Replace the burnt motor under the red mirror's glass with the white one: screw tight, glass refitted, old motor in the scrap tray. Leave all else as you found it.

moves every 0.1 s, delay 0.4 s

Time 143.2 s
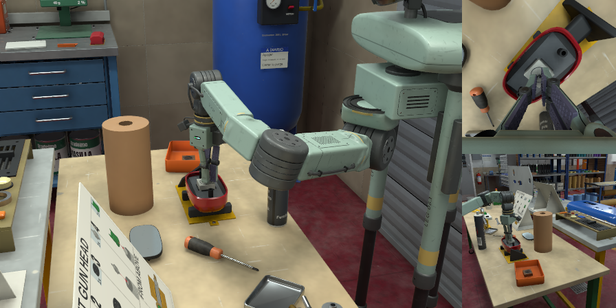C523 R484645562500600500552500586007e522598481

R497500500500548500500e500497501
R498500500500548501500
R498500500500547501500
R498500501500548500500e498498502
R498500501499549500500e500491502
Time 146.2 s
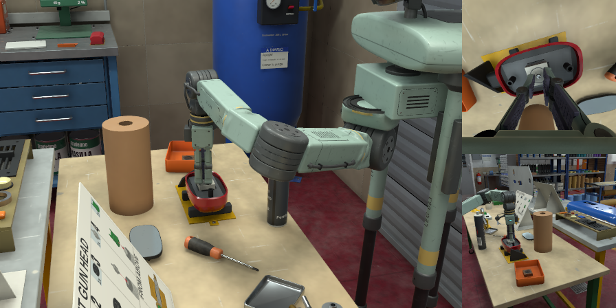C523 R482645562500600500509500400015e522593482

R502500499500446500500e502499499
R502500499500447500500e501502498
R502500500500446500500
R502500500500445500500e499504499
R502500501500444500500
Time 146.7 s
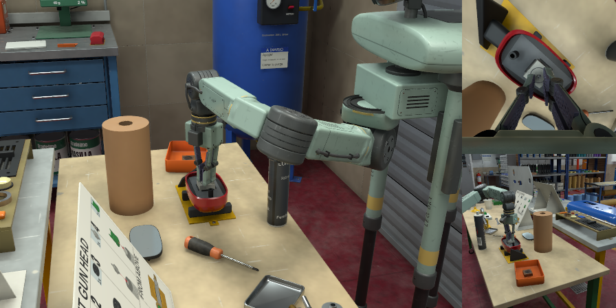C523 R483645561500600500588500452015e526586482

R502500501500445500500e499503499
R501500501500446500500e500500500
R501500502500446500500e497506499
R501500502500445500500e498502501
R501500502500445500500e499498501
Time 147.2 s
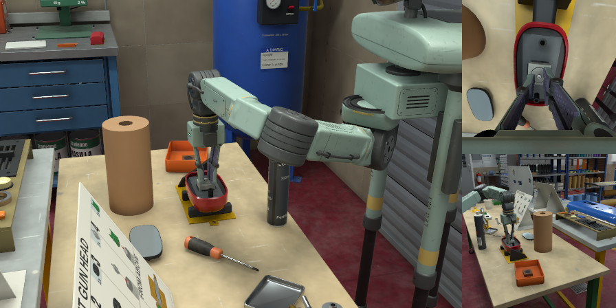C523 R484645561500600500590500543015e526586482

R501500502500445500500e498501501
R500500502500445500500
R499500503500446500500e497502501
R499500502500447500500e498500502
R499500502500453500500e498499502
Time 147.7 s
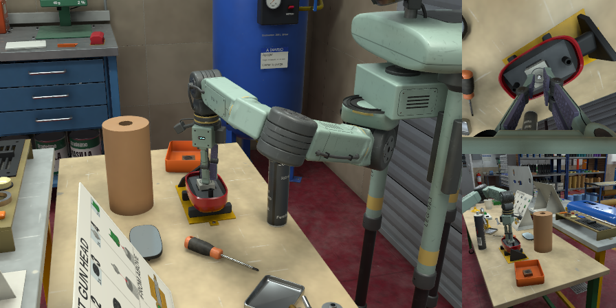C523 R484645562500600500516500599015e526586482

R499500501500462500500e497504501
R500500501500474500500e496508500
R500501501500485500491
R500500500500493500500
hold
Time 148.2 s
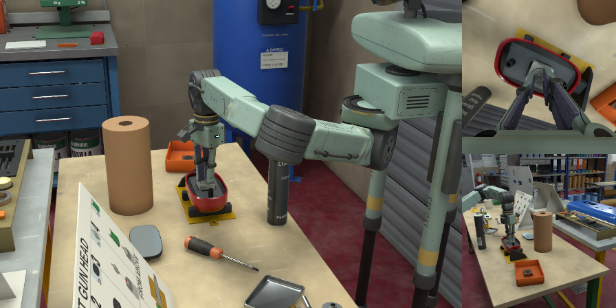C523 R484645563500600500431500573015e525585483

R500500500500507500500
R501500500500517500500
R501500499500530500500
R501500498500541500497
R501500498500547500500e495519497
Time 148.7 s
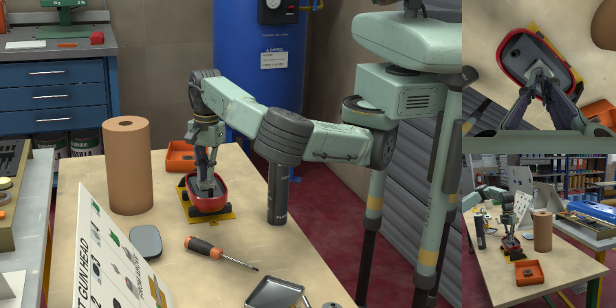C523 R484645564500600500414500551008e524587483

R501500498500548500500
R501500498500548500500
R500500497500548500500
R500500497500548500500e498510499
R500500497500549500500e501500499
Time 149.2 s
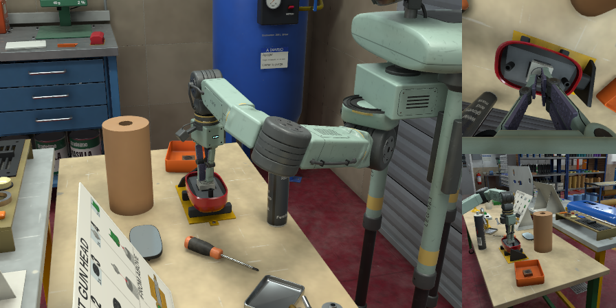C523 R484645563500600500447500585007e523593482

R499500498500548500500
R499500498500548500500e500503499
R498500498500548500500e502496499
R498500498500549500500
R498500498500549500500
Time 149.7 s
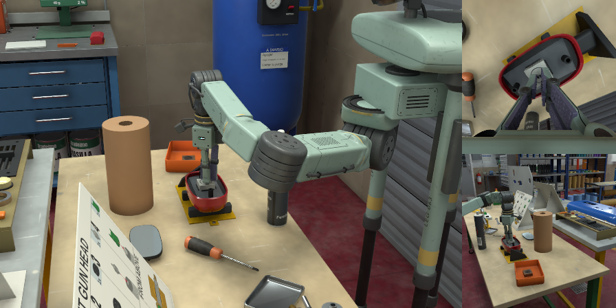C523 R484645562500600500537500593007e522598481

R498500499500548500500e501497500
R498500499500549500500
R498500499500548501500e499501501
R497500500500549500500e500496501
R498500500500549500500e500493502
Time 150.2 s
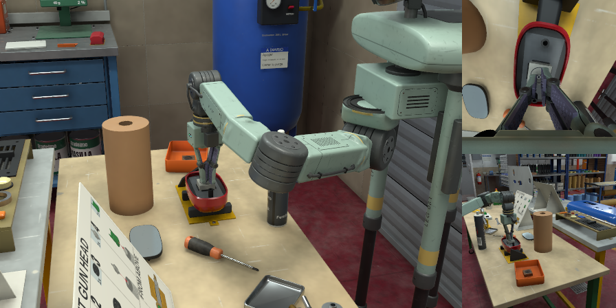C523 R483645561500600500594500534007e522600481

R498500501499548501500
R498500501500549501500
R498500501500549500500e499497502
R498500501500548500500
R499500502500547500500e497501502
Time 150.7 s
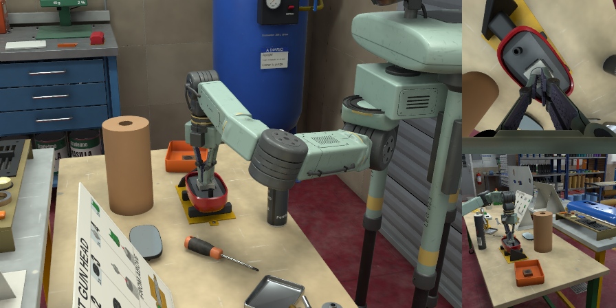C523 R482645561500600500587500451007e522598481

R499500502500548500500e499496502
R499500502500548501500e500494501
R500500502500549501500
R500500502500548500500
R500500502500546500500
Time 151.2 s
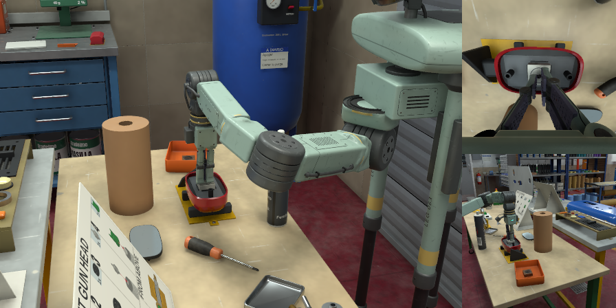C523 R482645562500600500519500402007e520599482

R500500501500530500500
hold
hold
hold
R499500499500493500508
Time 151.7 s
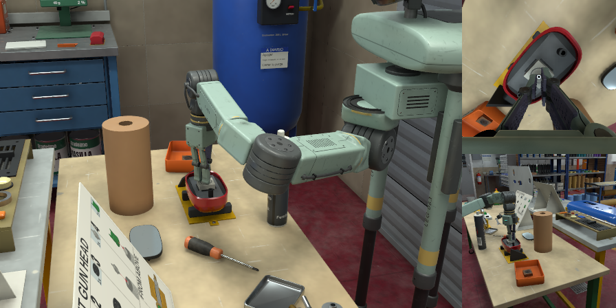C523 R482645563500600500440500420007e519601483

R499499499500485501500
R500500499500476500500
R501500499500468500500
R500500498500458500500
R500500498500451500500
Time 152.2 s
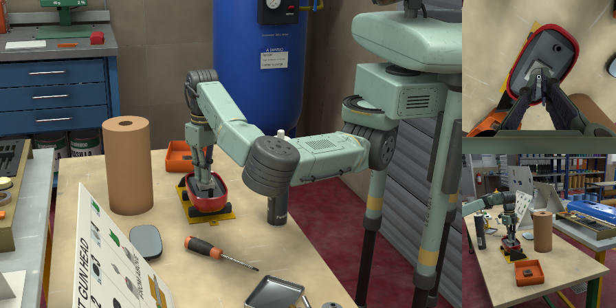C523 R482645563500600500434500425009e519602483

R500500498500447500500
R500500498500445500500
R501500498500445500500
R501500498500446500500
R501500498500445500500
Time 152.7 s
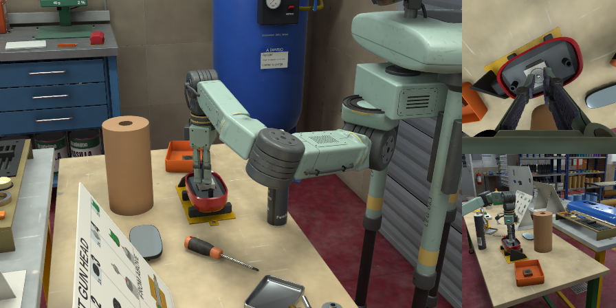C523 R482645562500600500490500401015e521597482

R501500499500445500500
R502499499500446500500e504494499
R503500499500446500500
R502500500500445500500e501504497
R502500500500446500500e501501499
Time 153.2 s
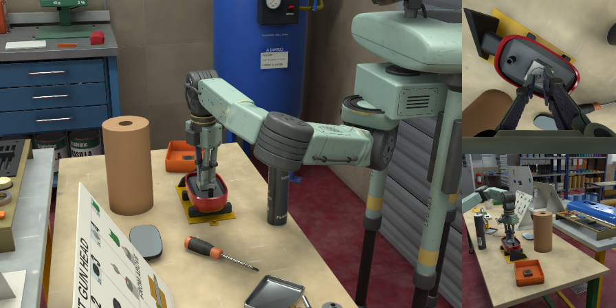C523 R482645561500600500577500436015e525588482

R502500501500447500500e499503499
R502500501500446500500e500500500
R502500502500446501500e500498500
R501500501500446500500e499501500
R501500501500446500500e500496501
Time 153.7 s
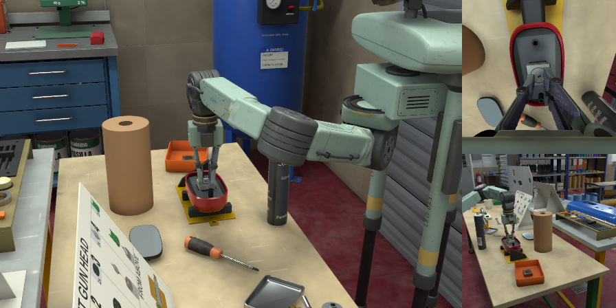C523 R483645561500600500597500526015e526586482

R500500502500445500500e498502501
R500500502500445500500e498499502
R500500503500445500500e496505501
R500500502500445500500e498500502
R499500502500447500500e497502501
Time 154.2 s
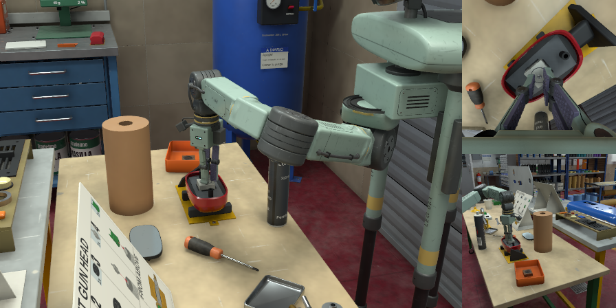C523 R484645562500600500535500594015e526585482

R499500502500453500500e497503501
R499500502500462500500
R500500501500474500500
R500500500500485500491
R500500500500493500500
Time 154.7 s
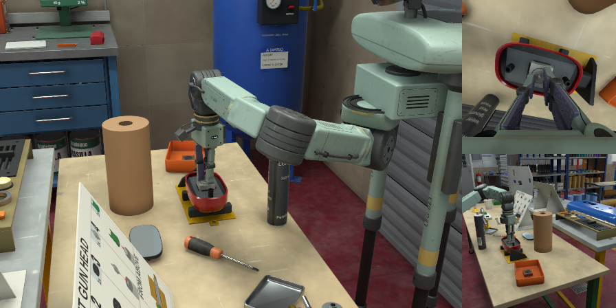C523 R484645563500600500443500582015e525586482

hold
R500500500500507500500
R501500500500517500500
R501500499500530500500e496515497
R501500499500541500500
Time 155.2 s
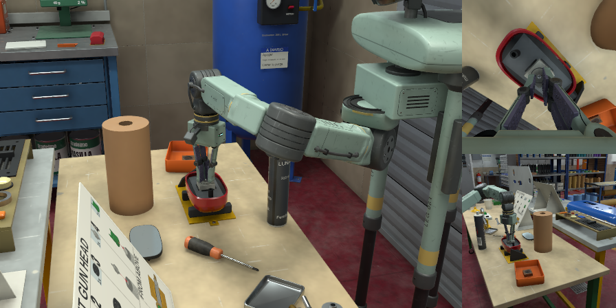C523 R484645563500600500414500552009e525584483

R501500498500547500500
R501500498500548500500
R501500498500548500500
R501500497500548500500
R500500497500548500500
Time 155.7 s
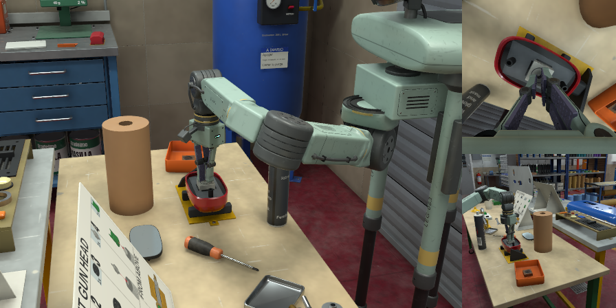C523 R484645563500600500440500580007e524589482

R500500497500549500500e499508499
R499500497500548500500e501500499
R499500498500547500500
R499500498499549500500e499503500
R498500498499548500500e501496500
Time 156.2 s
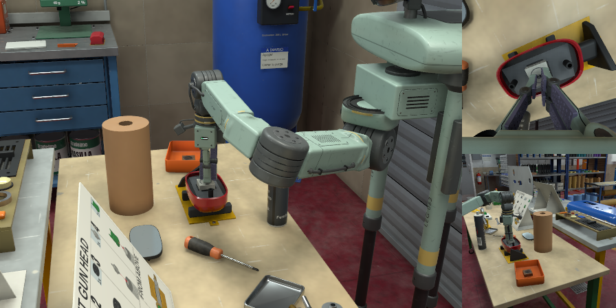C523 R484645562500600500521500598007e522597481

R498500498499549500500
R498500498500549500500e499503500
R498500499500548500500e501496500
R498500499500548500500
R497500499499547500500
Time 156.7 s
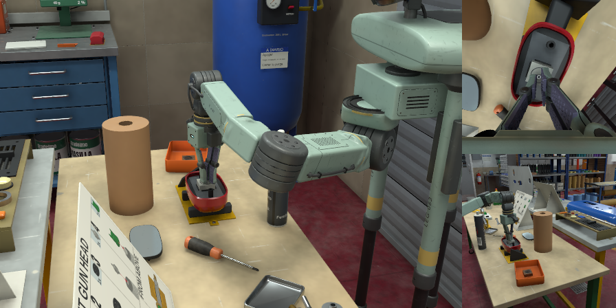C523 R484645561500600500583500556007e522598481

R497500500499548500500e498499502
R498500500500549500500e500493502
R498500501500548500500
R498500501500549500500e498503501
R498500501500548500500e499495502
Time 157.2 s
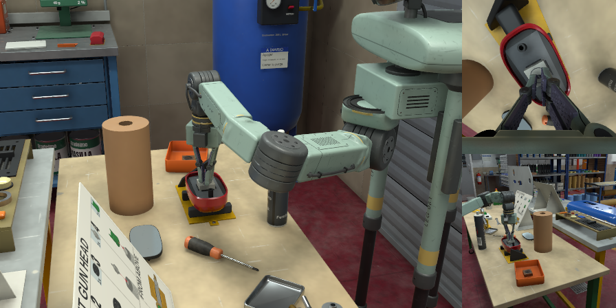C523 R483645561500600500594500467007e522599481

R498500501500548501500
R499500502500549501500
R499500502500549500500e499497502
R500500502500548500500e500492502
R500500502500548501500
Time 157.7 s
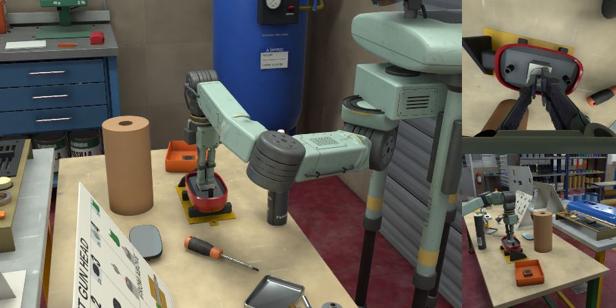C523 R482645562501600500537500407007e521598482

R500500502500545501500
R500500501500529500500
hold
R499500500500502500500
hold
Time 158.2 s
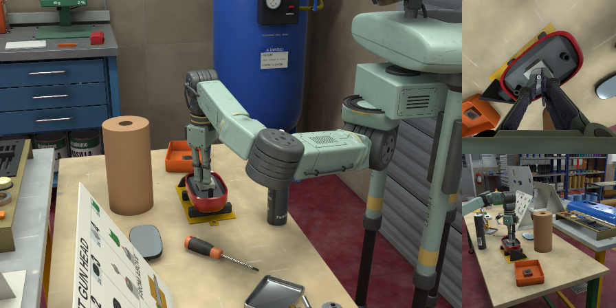C523 R482645563500600500453500412007e520599482

hold
R499500500500492501508
R499499499500484501500
R500499499500476500500
R500500498500468500500
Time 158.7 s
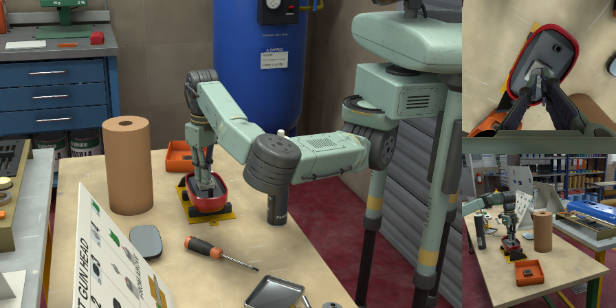C523 R482645563501600500432500427007e519601483

R500501498500458500500
R500500498500450500500
R500500498500447500500
R500500498500446500500
R501500498500446500500
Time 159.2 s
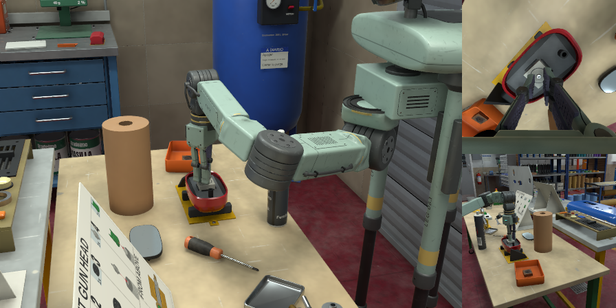C523 R482645563500600500457500410016e520598482

R501500498500446500500
R502500498500445500500
R502499499501446500500e504494499
R502499499501445500500
R501500499500445500500e500504498
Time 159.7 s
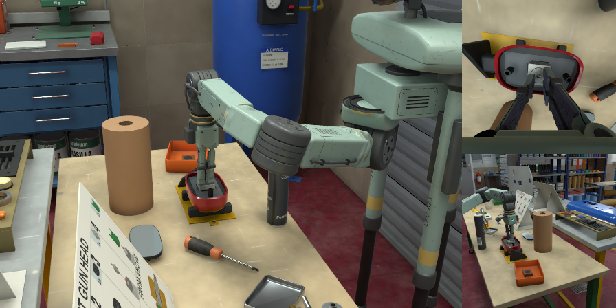C523 R482645562500600500546500411015e524590482

R502500500500445500500e500500499
R502501501500445500500e499504499
R502500500500446500500e500500500
R502500501500445500500e501498500
R502500501500446500500e499501500
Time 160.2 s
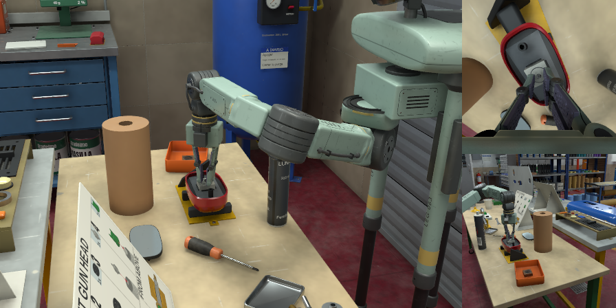C523 R483645561500600500599500487015e526585482

R502500502500445500500
R501500502500446500500e498502501
R501500502500446500500e499500501
R500500502500447500500e497503501
R500500502500445500500e498500502
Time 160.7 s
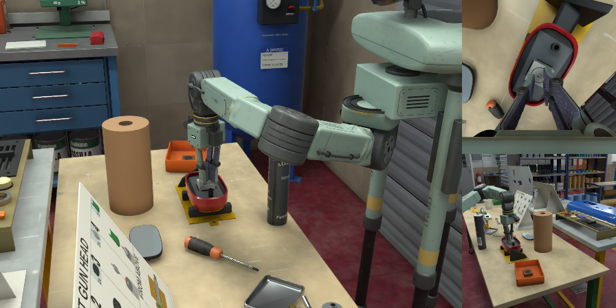C523 R484645561500600500574500568015e526586482

R499500503500445500500e498498502
R499500502500447500500e497501501
R499500502500453500500
R499500502500463500500e501495501
R499500501500474500500e500497501
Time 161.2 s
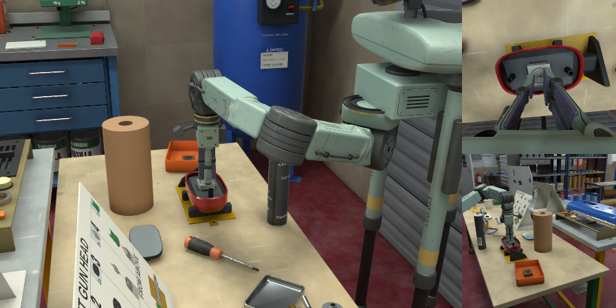C523 R484645563500600500477500597015e525586482

R500500501500484500491e498504500
R500501500500492500500
R500500500500498500500
R500500499500507500500
R501500499500517500500
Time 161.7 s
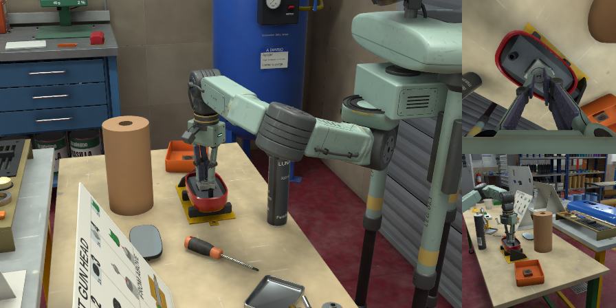C523 R484645564500600500418500557015e525585483

R501500499500530500500
R501500498500541500497
R501500498500548500500
R501500498500548500500e495520497
R501500498500548500500
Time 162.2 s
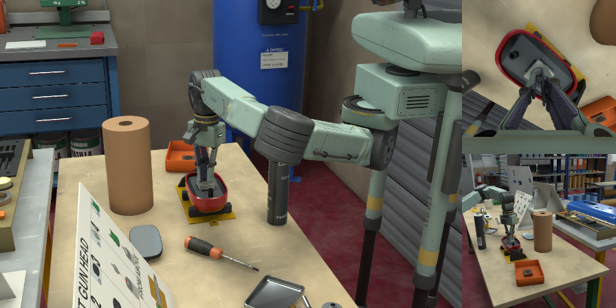C523 R484645564500600500420500560008e525587483

R500500497500548500500
R500500497500548500500
R499500497500548500500e499505499
R499500498500548500500e502497499
R499500498500548500500
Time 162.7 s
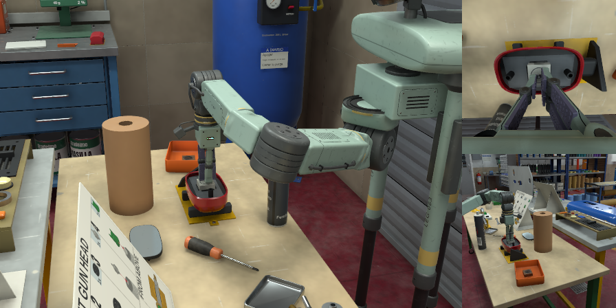C523 R484645563500600500487500599007e522595481

R498500498500548500500e500503499
R498500498500548500500e501497500
R498500499500548500500
R498500499500549500500e498504500
R498500499500548500500e501496500
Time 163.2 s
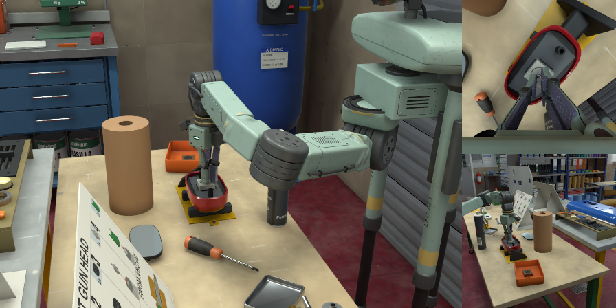C523 R484645562500600500560500580007e522598481

R498500500500549500500
R498500500500548500500
R498500500500549500500e500496501
R498500501500548501500
R498500501500548501500
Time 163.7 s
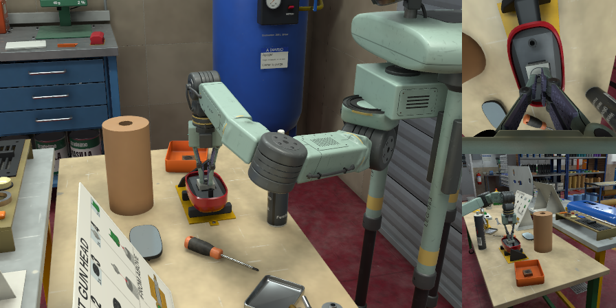C523 R483645561500600500600500499007e522598481

R498500501500548500500e497503502
R499500502500548500500e500492502
R499500502500548500500
R499500502500549500500
R500500502500549500500e499497502
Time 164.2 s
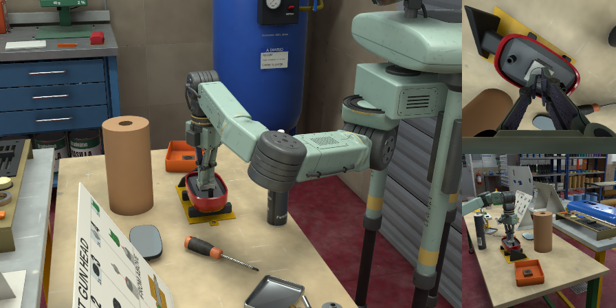C523 R482645562500600500565500424007e521600481

R500500502500549500500
R501500502500548500500e498501501
R501500502500545500500
R501500501500529501500
hold
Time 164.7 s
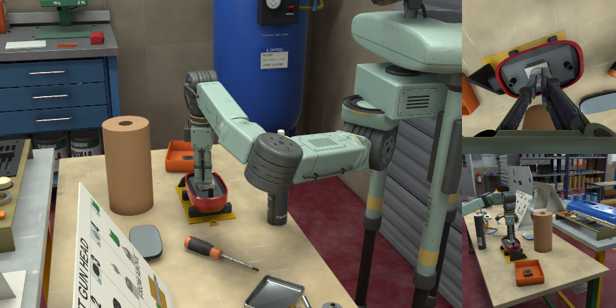C523 R482645563500600500486500401007e520599482

R500500500500502500500
hold
hold
R500499499500493500507
R500499499500485500500
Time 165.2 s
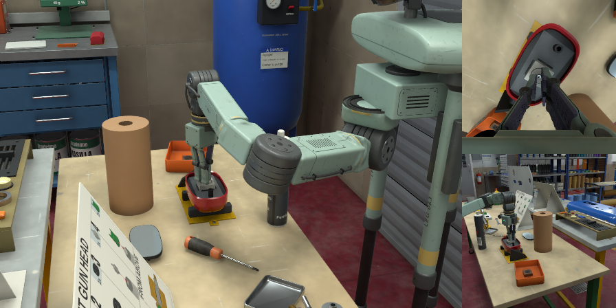C523 R482646563500600500432500426007e519601483

R500499499500476500500
R500500499500469500500
R499500498500459500500
R499500498500451500500
R500500497500446500500
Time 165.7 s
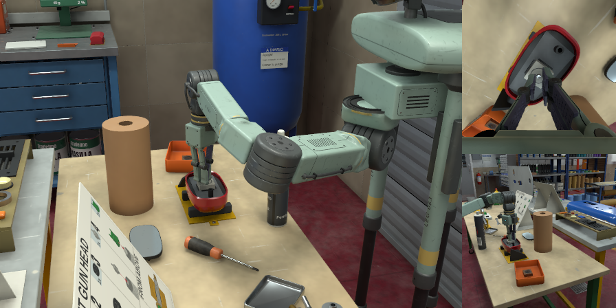C523 R482645563500600500440500420015e520600483

R501500498500446500500
R501499498500445500500
R501499498500445500500
R501500498500446500500
R502500499500445500500e505492499
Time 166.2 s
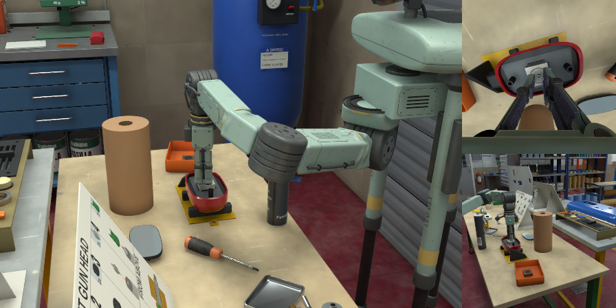C523 R482645562500600500510500400015e522594482

R502500499500446500500e503496499
R502500499500445500500e502501498
R502500500500445500500e501501498
R502500501500445500500e502499498
R502500501500446500500e500501499
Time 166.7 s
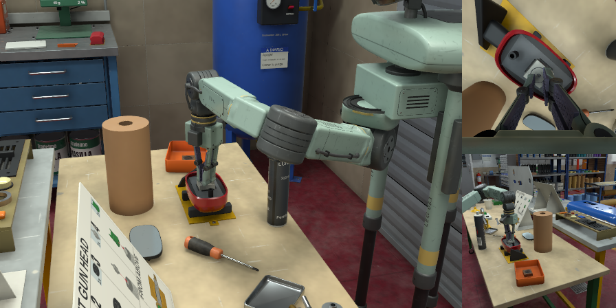C523 R483645561500600500587500451015e526586482

R502500501500446500500e500501499
R501500501500446500500e498505499
R501500501500446500500
R501500502500446500500e498502501
R501500502500446500500e498500501
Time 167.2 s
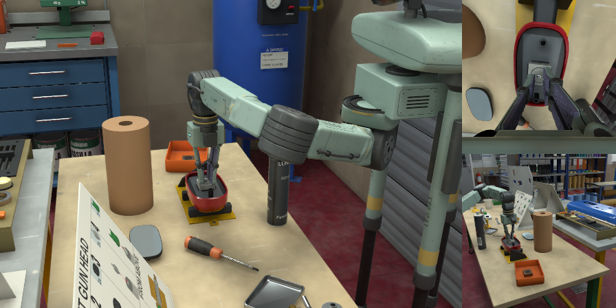C523 R484645561500600500590500544015e526586482

R500500503500445500500e497504501
R500500502500446500500e498499502
R500500502500446500500e499498502
R499500502500446500500e497501501
R499500502500453500500
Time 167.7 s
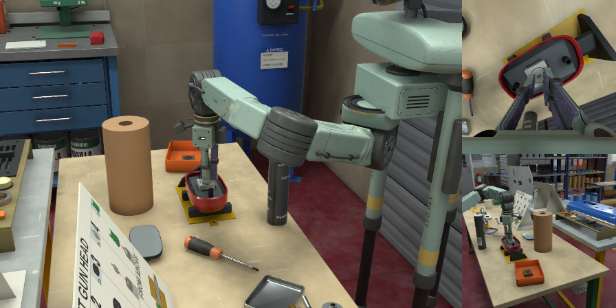C523 R484645562500600500516500599015e526586482

R499500502500462500500e499495504
R500500501500474500500e500497501
R500501501500484500485e498504500
R500501500500493500500
R500501500500497500500
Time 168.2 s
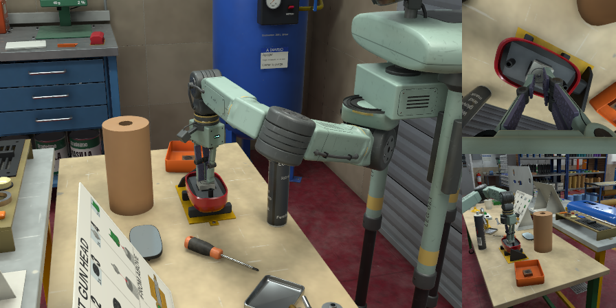C523 R484645563500600500431500572015e525586483

hold
hold
R500500500500508500500
R501500499500517500500
R501500499500531500500
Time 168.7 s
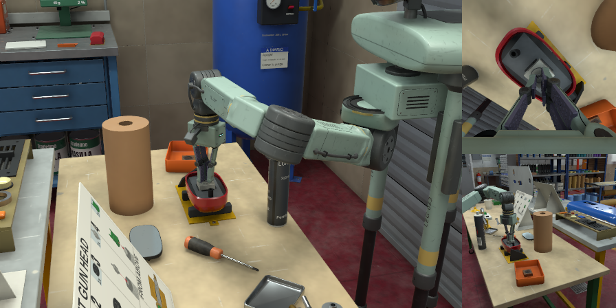C523 R484645564500600500414500551008e525586483

R501500498500541500500
R501500498500548500500e494520497
R501500498500547500500
R501500497500548500500
R500500497500548500500
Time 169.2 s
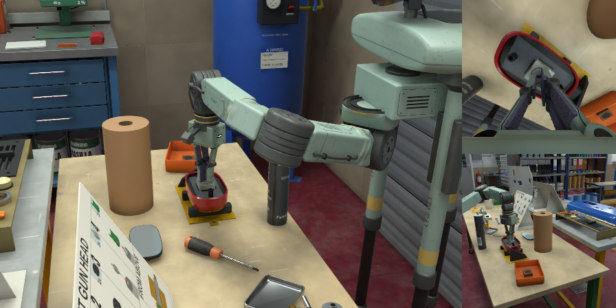C523 R484645564500600500423500563007e524588482

R500500497500549500500
R499500498500548500500e499506499
R499500498500548500500e501499499
R499500498500548500500
R498500498500548500500e500503499
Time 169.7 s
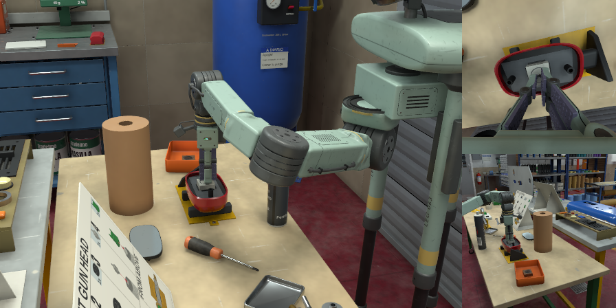C523 R484646562500600500504500600007e522597481

R498500498500549500500e501496500
R498500499500548500500
R498500499500549500500e499503500
R498500499500548500500e501496500
R498500500500548500500
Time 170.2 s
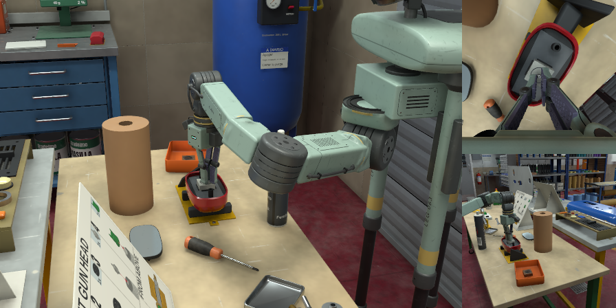C523 R484646561500600500578500563007e522599481

R498500500500549500500
R498500500500548500500e500496501
R498500501500548500500
R498500501500548501500
R498500501500548500500e498503501
